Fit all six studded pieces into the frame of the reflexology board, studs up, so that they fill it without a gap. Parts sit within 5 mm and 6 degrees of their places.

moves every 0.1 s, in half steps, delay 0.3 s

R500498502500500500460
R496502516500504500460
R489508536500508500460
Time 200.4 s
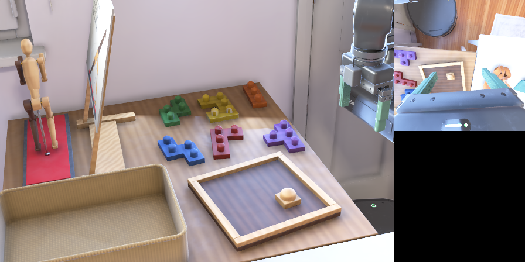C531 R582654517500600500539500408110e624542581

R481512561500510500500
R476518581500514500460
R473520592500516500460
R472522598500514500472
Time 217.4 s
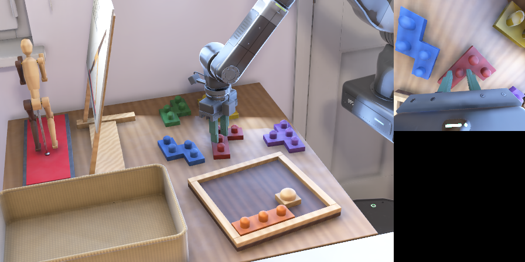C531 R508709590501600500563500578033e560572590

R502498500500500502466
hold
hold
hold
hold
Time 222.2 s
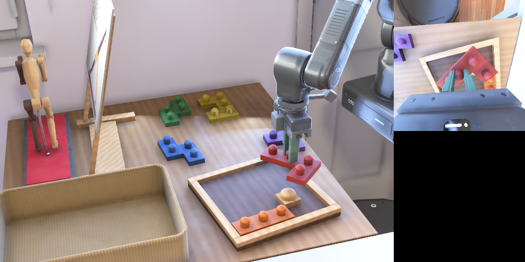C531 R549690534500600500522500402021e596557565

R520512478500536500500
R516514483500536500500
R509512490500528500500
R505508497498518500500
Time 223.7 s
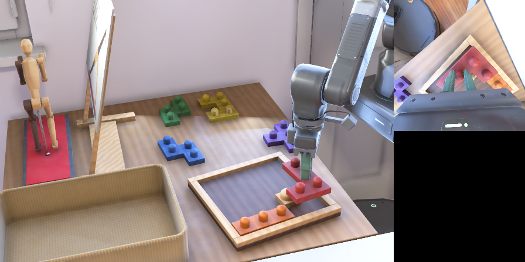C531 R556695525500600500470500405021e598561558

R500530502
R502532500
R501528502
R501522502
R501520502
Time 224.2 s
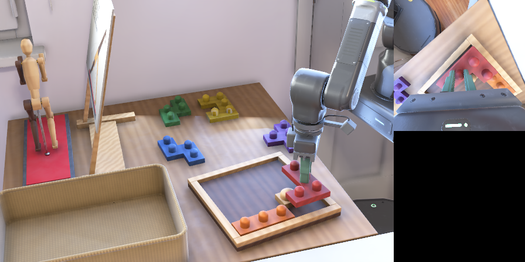C531 R556699525500600501470501405021e597563556

R501516502
R501514502
hold
hold
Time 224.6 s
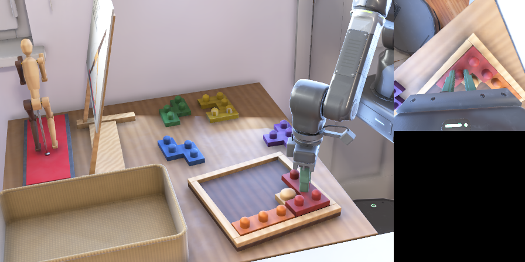C531 R556704525500600501470501405021e595566553

hold
R500500502500500500510
R500500502500500500506
hold
hold
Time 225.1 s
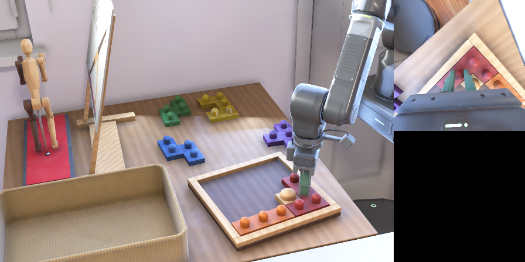C531 R556706525500600501470501405021e594568552

hold
hold
hold
R501498502
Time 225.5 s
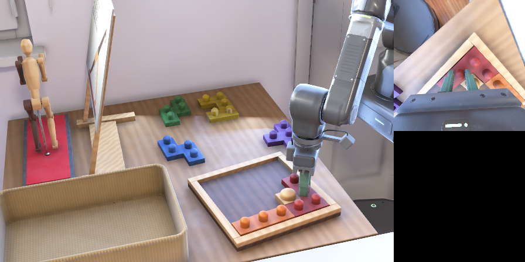C531 R556707525500600501470501405027e594568551

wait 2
R499472504500500500507
R492448508
R470446530500494500500
R444458552500486500500
R427468564500482500500
R422478567500480500500
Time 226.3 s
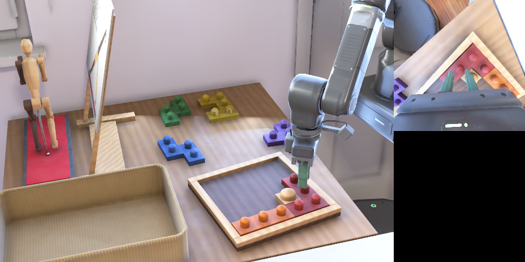C531 R554699526500600501471501404027e595564555

R419486569500478500500
R419490571500478502500
R421494571500478502500
R421496571500478500500
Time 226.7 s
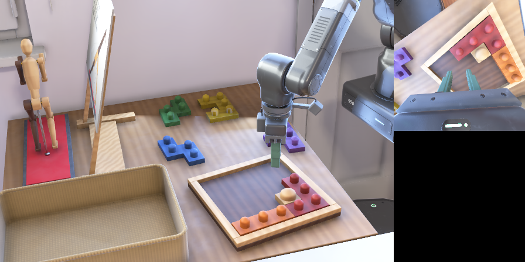C531 R538693540501600500485500401034e589561565

R419500571502480500500
R419502569501480502500
R421504569500478502500
R421508569500478500500
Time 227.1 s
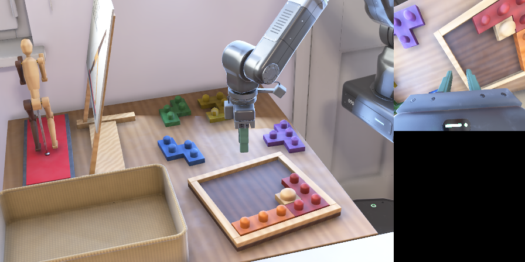C531 R520693556501600500502500400034e578563574

R421512569500480500500
R422516567500480500500
R434522558500478500500
R447526547501478502500
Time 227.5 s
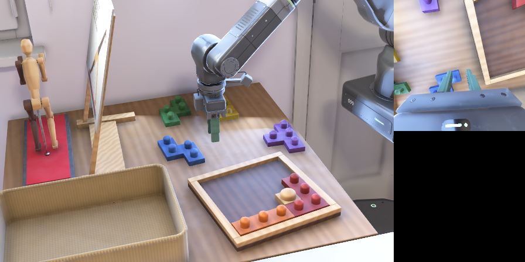C531 R501694571500600500518500402034e567569582

R466524529501484502500
R484522515500490502500
R495512505
R500502500500498500500
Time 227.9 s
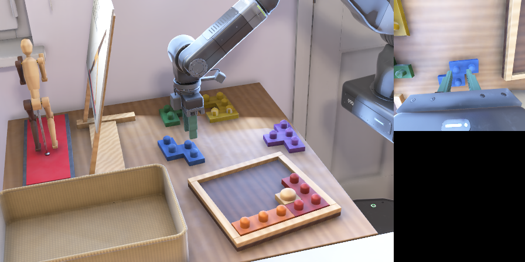C531 R488699583500600500534500406034e556577588

R502498499
hold
hold
hold
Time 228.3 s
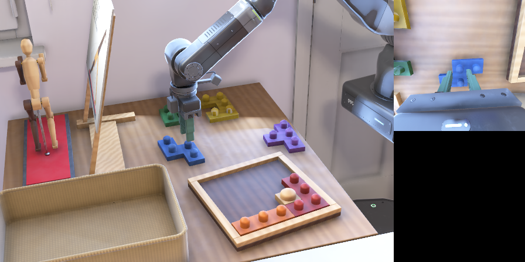C531 R486702584500600500537499407034e554580589

hold
R502500499
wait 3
R502514499
R502530499
R502536500
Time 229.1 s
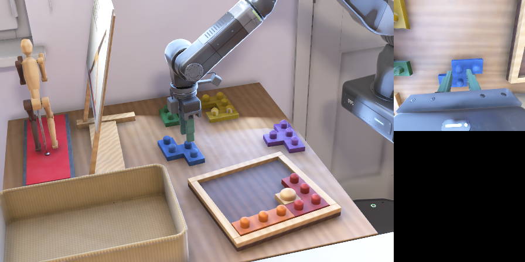C531 R486702584500600500537500407034e554580589

R502530500501500502500
R502516500
hold
R502498500
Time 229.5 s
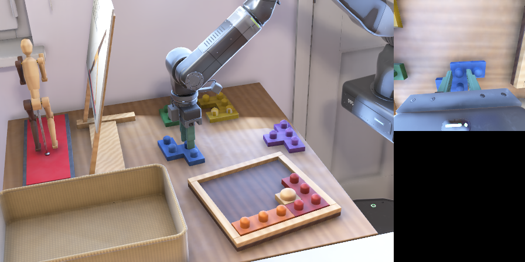C531 R486709584500600500537500407034e552583588

hold
R502498500500500500466
hold
hold
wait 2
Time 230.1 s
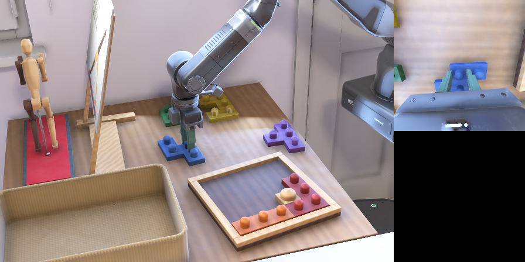C531 R487710584500600500537501407034e551584587

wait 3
R502484500
R502464499
R503444497
R509432490
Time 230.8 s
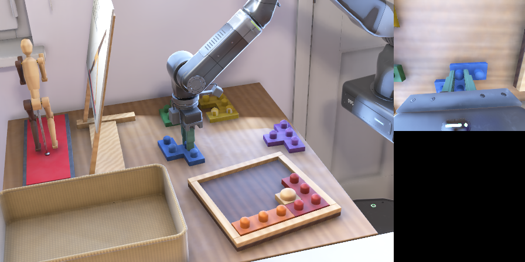C531 R486710584500600500537500407021e551584587

R520434468
R532448444500498500500
R542462428
R546472423498498500500
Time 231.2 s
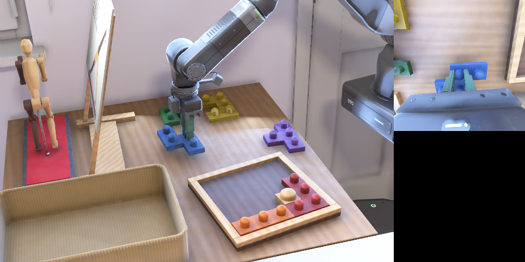C531 R487699583500600500537500407021e556578588

R546480421498496500500
R547486419
R547490417500496500500
R549496419
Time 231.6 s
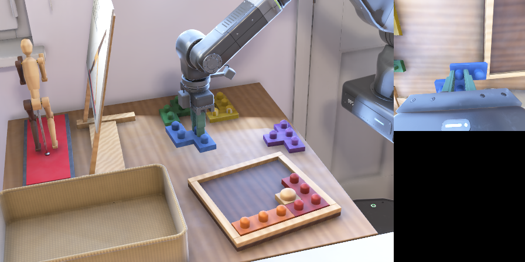C531 R495690568500600500538500408021e565571582

R549504419
R546508421498498500500
R541514432498496500500
R532520446500496500500
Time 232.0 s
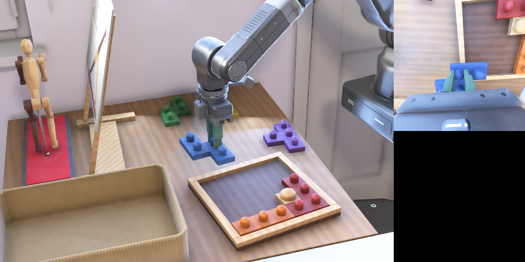C531 R505688550500600500541501409021e572569573

R521522466
R510518484498498500500
R505510497
hold
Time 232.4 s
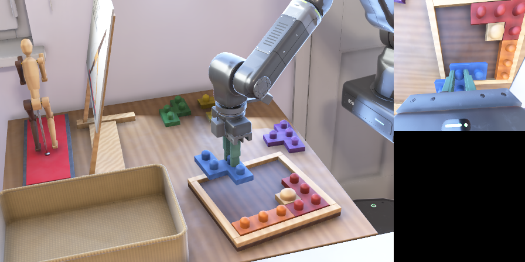C531 R514692534500600500543500410021e576571564

hold
hold
hold
hold
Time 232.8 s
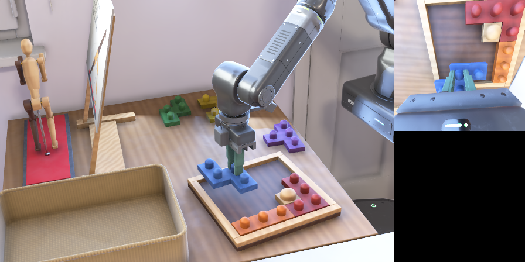C531 R516695532500600500544500410021e576572562

hold
R500498502
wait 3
R501514502502500500500
R503528503
R504532501
R502528500500500502500
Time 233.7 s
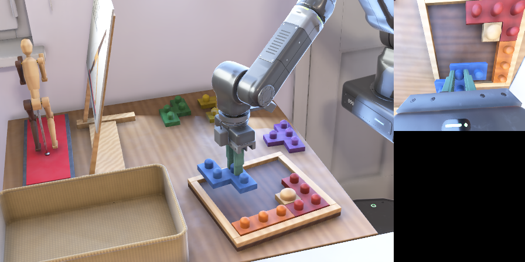C531 R515695532500600500544500410021e576572562

R500524502
R500518502
R500516502
R500514502
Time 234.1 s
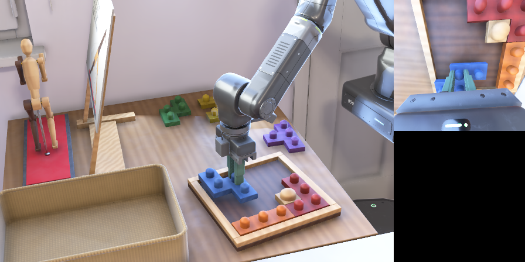C531 R516703532500600501544501410021e573576560

hold
R500500502
hold
hold
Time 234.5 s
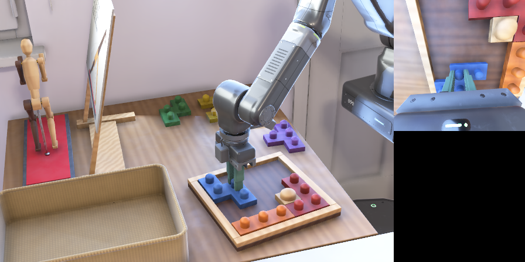C531 R515706532500600501544501410021e572579559

R502498500500500500510
R502498500500500500506
hold
hold
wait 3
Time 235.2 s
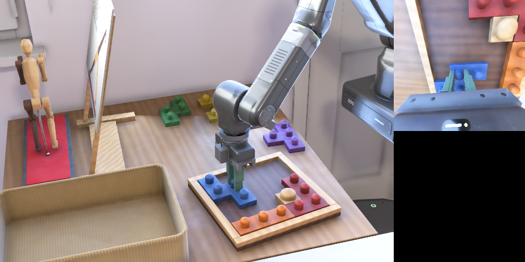C531 R515706532500600501544501410021e572579558

hold
R499472506500500500507
R496448516
R489448545500504500500
R478462573500508500500
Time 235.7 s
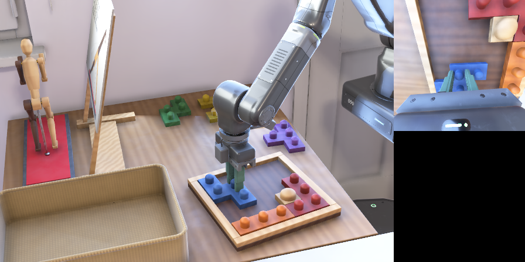C531 R515706532500600501544501410027e572579558

R471472592500510500500
R470478598500510500500
R469486600500510500500
R469490600500510500500
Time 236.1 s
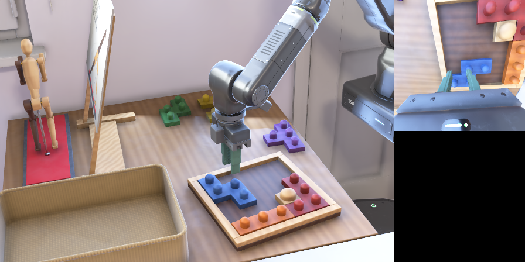C531 R513697539500600501542501409034e573572566

R469492600500512500500
R469494600500512500500
R469496600502510500500
R469496600502510500500
